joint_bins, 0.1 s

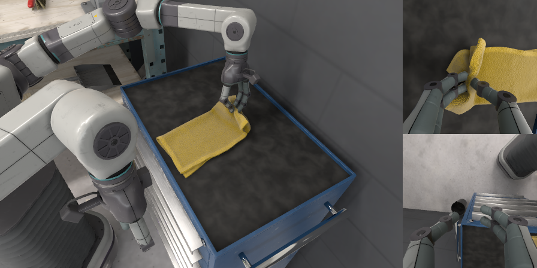R joints 133 25 -93 88 108 -102 -78, 639 -108 1132, 11 -8 -99, -76 64 -13, 38, tips 0 -28 145, 12 27 147, -12 27 147. L joints -52 135 65 53 -61 88 -123, 725 368 1034, 10 -20 -97, -62 -78 9, 2, tips 0 9 144, 12 -11 146, -12 -10 146. Torso joints 166. Camera 789 -274 1605, -17 65 -74, 96 27 3

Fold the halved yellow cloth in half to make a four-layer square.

128 128 128 128 128 128 128 77 128 128 128 128 128 128 128 128 128 131 129 127 132 127 130 131 0 128 128 128 128 128 128 128 128 128 128
